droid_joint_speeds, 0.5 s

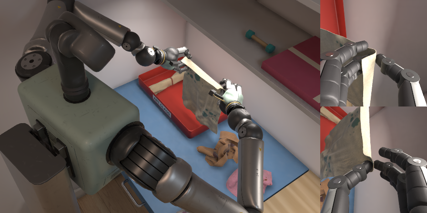R joints 27 47 -32 114 -33 -15 89, 626 -91 372, 65 69 -32, 54 -12 83, 0, tips 0 -11 145, 23 18 147, 0 6 147, -23 18 147. L joints 101 46 -121 116 -15 -49 -61, 678 141 361, 87 -19 -46, 45 -10 89, 0, tips 0 11 145, 23 -18 146, 0 -6 144, -23 -18 146. Torso joints 891. Base. Camera -284 -606 1349, 50 47 -73, 69 -73 1

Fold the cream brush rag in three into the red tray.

[0.00, 0.00, 0.00, 0.00, 0.00, 0.00, 0.00, 1.00, 0.000, 0.000, 0.000, 0.000, 0.000, 0.000, 0.000, 0.000, 0.000, 0.000, 0.000, 0.000, 0.00, 0.00, 0.00, 0.00, 0.00, 0.00, 0.00, 1.00, 0.000, 0.000, 0.000, 0.000, 0.000, 0.000, 0.000, 0.000, 0.000, 0.000, 0.000, 0.000, 0.000, 0.000, 0.000, 0.000]
